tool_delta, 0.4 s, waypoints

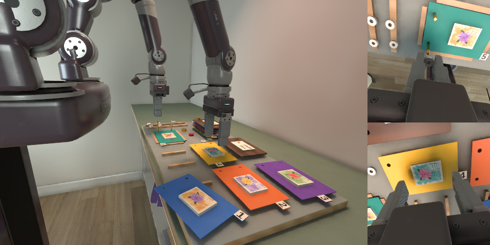R 102 176 494, 1 100 0, 34 0 -94, 75. L -106 153 704, -1 100 -1, 34 0 -94, 17. Base. Camera 261, 1 26 97, 100 -3 0

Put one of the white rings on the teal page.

R500500500500500500500 L500499523500500500497 B500500500
